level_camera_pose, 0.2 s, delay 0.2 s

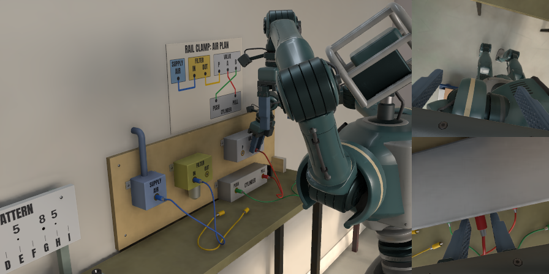R 178 490 1589, -24 95 21, 65 -1 76, 31. L 160 221 941, 0 100 0, 64 0 77, 110. Base. Camera 677, -1 27 96, 100 3 0
R544622647476595521565499576031 L540555485500600500564500577110 B500500500

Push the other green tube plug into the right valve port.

R551617647
